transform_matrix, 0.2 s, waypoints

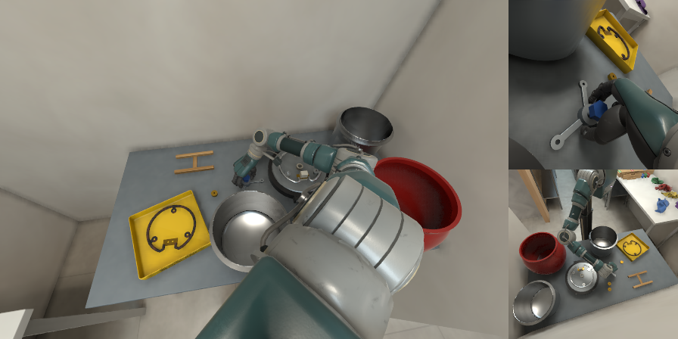R 407 -345 22, 0 0 -100, 22 98 0, 46, tips 15 17 124, 24 78 125, 7 78 125, -10 40 66, -21 40 60. Base. Head -48 56. Camera 100 -58 734, 37 -41 -83, -74 -67 0
matrix: -0.976 0.217 0.000 0.407 0.217 0.976 -0.005 -0.345 -0.001 -0.004 -1.000 0.022; gripper: 0.046; thumb: 0.015 0.017 0.124; index: 0.024 0.078 0.125; middle: 0.007 0.078 0.125; ring: -0.010 0.040 0.066; little: -0.021 0.040 0.060
base: 0.000 0.000 0.000
head: -0.838 0.976

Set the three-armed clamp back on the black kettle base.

gripper: 0.040; thumb: 0.015 0.021 0.124; index: 0.023 0.079 0.125; middle: 0.007 0.074 0.125; ring: -0.010 0.041 0.066; little: -0.021 0.040 0.059
head: -0.837 0.976
